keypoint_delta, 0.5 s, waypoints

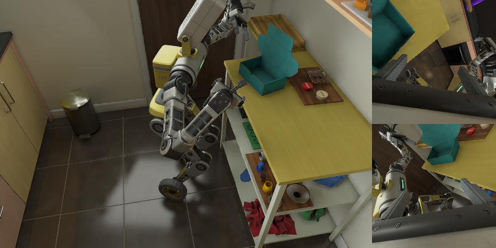R 157 753 918, 31 43 85, 76 42 -49, 110. L 265 763 1375, 15 56 -81, -57 -63 -54, 110. Base. Camera 1043, -3 72 70, 100 4 0

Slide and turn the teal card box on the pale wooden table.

R500500502500500499500500499 L499500501500500500500500500 B513500448
